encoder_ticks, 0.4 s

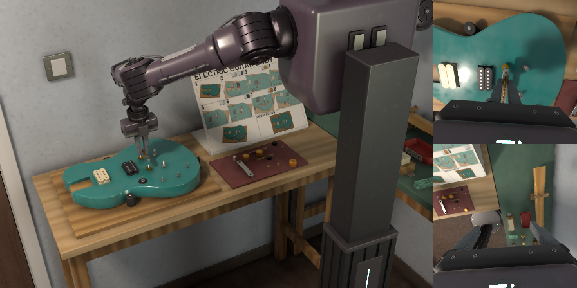R joints -12 120 15 124 -73 25 135, 378 -345 409, 0 0 -100, 0 -100 0, 110. L joints 49 56 -65 66 -71 -15 97, 486 432 117, 0 0 -100, 8 -100 0, 12. Torso joints 923. Base. Camera -990 733 1045, 80 -30 -52, -37 -93 -3
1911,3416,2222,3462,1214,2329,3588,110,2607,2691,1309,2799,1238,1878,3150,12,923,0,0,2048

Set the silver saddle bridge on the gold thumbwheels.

1912,3415,2221,3463,1214,2329,3588,110,2606,2689,1308,2790,1242,1879,3145,0,924,0,0,2048
